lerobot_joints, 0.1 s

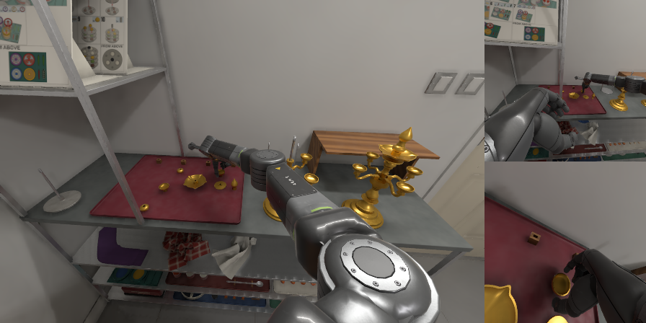R joints 77 38 -84 36 49 -67 76, 633 -527 38, 0 0 -100, 40 -92 0, 34, tips 15 13 124, 16 81 126, 6 44 74, -10 40 66, -22 39 60. L joints 82 56 -55 101 122 -62 17, 439 123 365, -30 -63 -71, -78 59 -20, 40, tips 15 -20 124, 21 -74 125, 4 -74 125, -12 -75 122, -27 -77 109. Torso joints 324. Base. Head -47 33. Camera 64 -66 584, 56 -61 -56, -73 -68 2
{"right_j1.pos": 77.4, "right_j2.pos": 37.6, "right_j3.pos": -84.3, "right_j4.pos": 35.9, "right_j5.pos": 49.5, "right_j6.pos": -66.7, "right_j7.pos": 75.7, "right_grip.pos": 36, "right_thumb_x.pos": 15.0, "right_thumb_y.pos": 12.7, "right_thumb_z.pos": 124.3, "right_index_x.pos": 15.5, "right_index_y.pos": 80.6, "right_index_z.pos": 125.9, "right_middle_x.pos": 6.5, "right_middle_y.pos": 43.8, "right_middle_z.pos": 73.9, "right_ring_x.pos": -10.1, "right_ring_y.pos": 39.8, "right_ring_z.pos": 66.2, "right_little_x.pos": -21.7, "right_little_y.pos": 38.7, "right_little_z.pos": 59.7, "left_j1.pos": 82.1, "left_j2.pos": 56.0, "left_j3.pos": -55.3, "left_j4.pos": 100.7, "left_j5.pos": 121.9, "left_j6.pos": -62.4, "left_j7.pos": 17.1, "left_grip.pos": 41, "left_thumb_x.pos": 15.2, "left_thumb_y.pos": -19.7, "left_thumb_z.pos": 124.0, "left_index_x.pos": 21.0, "left_index_y.pos": -74.3, "left_index_z.pos": 125.1, "left_middle_x.pos": 4.1, "left_middle_y.pos": -74.2, "left_middle_z.pos": 125.0, "left_ring_x.pos": -12.4, "left_ring_y.pos": -74.9, "left_ring_z.pos": 121.6, "left_little_x.pos": -27.5, "left_little_y.pos": -76.7, "left_little_z.pos": 108.9, "t1.pos": 323.6, "forward.pos": 0.0, "left.pos": 0.0, "turn_left.pos": 0.0, "pan.pos": -46.9, "tilt.pos": 33.1}

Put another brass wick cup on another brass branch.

{"right_j1.pos": 77.0, "right_j2.pos": 37.5, "right_j3.pos": -84.3, "right_j4.pos": 36.0, "right_j5.pos": 49.3, "right_j6.pos": -66.4, "right_j7.pos": 76.0, "right_grip.pos": 36, "right_thumb_x.pos": 15.1, "right_thumb_y.pos": 12.4, "right_thumb_z.pos": 124.3, "right_index_x.pos": 15.5, "right_index_y.pos": 80.7, "right_index_z.pos": 125.8, "right_middle_x.pos": 6.1, "right_middle_y.pos": 43.7, "right_middle_z.pos": 74.0, "right_ring_x.pos": -10.2, "right_ring_y.pos": 39.8, "right_ring_z.pos": 66.1, "right_little_x.pos": -21.2, "right_little_y.pos": 39.1, "right_little_z.pos": 59.4, "left_j1.pos": 82.1, "left_j2.pos": 56.0, "left_j3.pos": -55.3, "left_j4.pos": 100.8, "left_j5.pos": 121.9, "left_j6.pos": -62.4, "left_j7.pos": 17.1, "left_grip.pos": 41, "left_thumb_x.pos": 15.3, "left_thumb_y.pos": -19.5, "left_thumb_z.pos": 124.1, "left_index_x.pos": 21.0, "left_index_y.pos": -74.4, "left_index_z.pos": 125.1, "left_middle_x.pos": 4.1, "left_middle_y.pos": -74.3, "left_middle_z.pos": 125.1, "left_ring_x.pos": -12.4, "left_ring_y.pos": -74.6, "left_ring_z.pos": 121.6, "left_little_x.pos": -27.4, "left_little_y.pos": -77.3, "left_little_z.pos": 108.9, "t1.pos": 323.7, "forward.pos": 0.0, "left.pos": 0.0, "turn_left.pos": 0.0, "pan.pos": -46.9, "tilt.pos": 33.1}
